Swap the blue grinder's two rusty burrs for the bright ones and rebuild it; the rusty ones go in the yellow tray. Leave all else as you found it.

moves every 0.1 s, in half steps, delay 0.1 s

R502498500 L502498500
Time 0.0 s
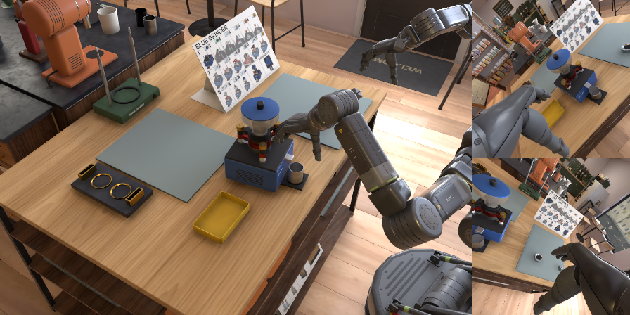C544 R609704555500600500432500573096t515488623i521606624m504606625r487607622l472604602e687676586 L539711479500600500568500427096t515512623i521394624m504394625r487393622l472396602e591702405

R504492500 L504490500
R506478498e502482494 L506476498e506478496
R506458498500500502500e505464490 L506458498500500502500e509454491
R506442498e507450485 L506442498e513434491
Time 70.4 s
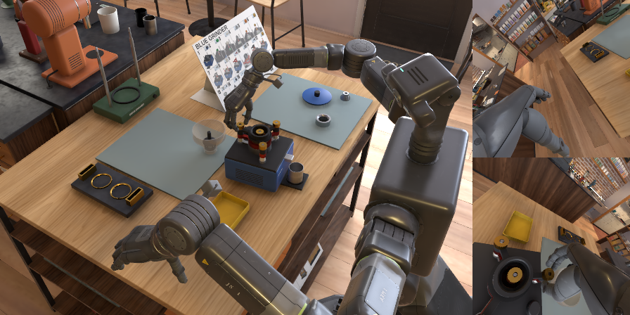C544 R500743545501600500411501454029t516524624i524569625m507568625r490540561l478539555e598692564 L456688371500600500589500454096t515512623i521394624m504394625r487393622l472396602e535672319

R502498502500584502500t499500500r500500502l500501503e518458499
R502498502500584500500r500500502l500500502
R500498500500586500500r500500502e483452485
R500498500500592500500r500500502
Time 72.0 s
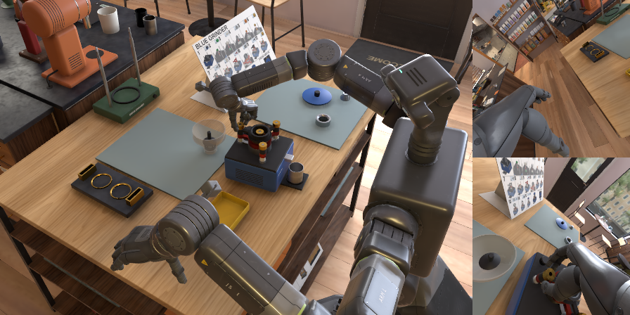C544 R499743545500600500562500579029t515524624i524569626m507568625r490540566l479539559e560680537 L456688371500600500589500454096t515512623i521394624m504394625r487393622l472396602e535671319

hold
R504498502500500500500
Rt500504500i500495499m500497500
Rt500509500i500494500m500491500
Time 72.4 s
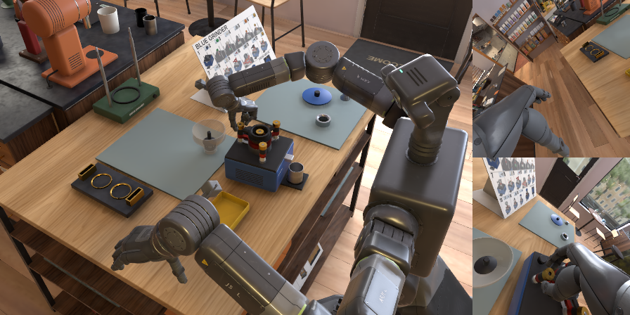C544 R500743545500600500565500576029t515524624i524569626m507568625r490540566l479539559e560681536 L456688371500600500589500454096t515512623i521394624m504394625r487393622l472396602e535671319

R500500500500498500500t500510500i500495500m500493500
R502500500500496500500t500504500i500495500m500495500
R502500502500484500500t500501499i500498499m500498499
R502500502498446500500t501508498i499495499m499495498r500500499l500500499e532474524
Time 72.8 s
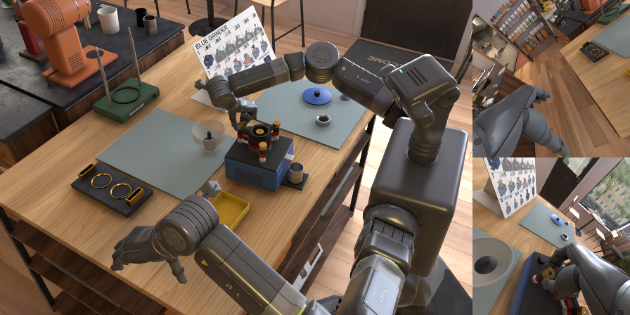C544 R500743545500600501564500577018t515530625i524564626m507563626r490540566l479539559e560681536 L456688371500600500589500454096t515512623i521394624m504394625r487393622l472396602e535671319

R502498502498408500500t501515495i499493498m499492497r500500497l501500497
R502498502500388500500t501517494i499492497m500491496
R502498502500384500500t501518494r500500497l501501497e578472557
R502498502500384502500m500491497r500500497
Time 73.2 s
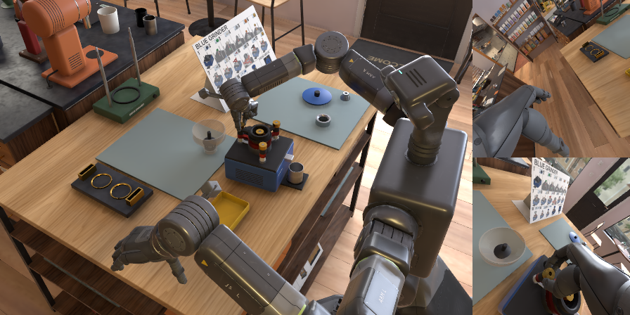C544 R500743545501600500509500600016t516531624i524562625m506562625r490540563l479539557e572675546 L456688371500600500589500454096t515512623i521394624m504394625r487393622l472396602e535672319

R502498502498384502500t501517495i498493498l500500498
R502498502498386500500r500501497l500500498e590506556
R500498502500386500500
R502498500500392500500r500501497l500501498
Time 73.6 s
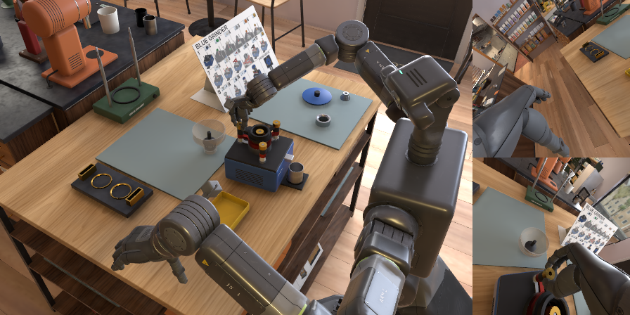C544 R500743545501600500435501576016t516531624i524562625m506562625r490541559l479540554e589675557 L456688371500600500589500454096t515512623i521394624m504394625r487393622l472396602e535672319

R502498500498398502500
R500498502498406502500e548528525
R500498502498414502500t500517495m500491496r500501499l500501498
R500498500500420500500
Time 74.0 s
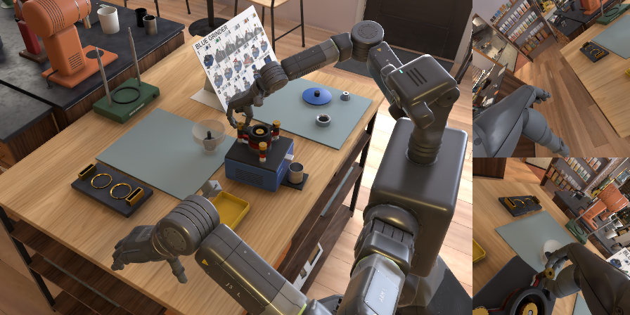C544 R500743545500600500402500518016t516531624i524562625m506562625r490541557l478541552e599681562 L456688372500600500589500454096t515512623i521394624m504394625r487393622l472396602e535672319

R500498500500420500500
R500498500500420502500t499517494r500501499e491566511 Le500500500
R500498502500416502500e478586505
R502498502500406500500e453586493
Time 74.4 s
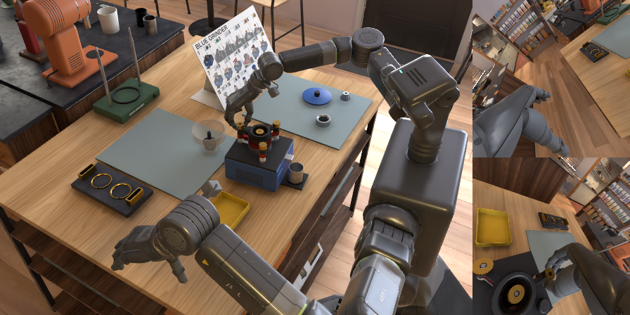C544 R500743545500600500404501472016t515531624i523562625m506561625r490542556l478542551e599688564 L456688371500600500589500454096t515512623i521394624m504394625r487393622l472396602e535672319

R502500502500402500500
R502500500498432500500
R502500500498470500500
R502498500
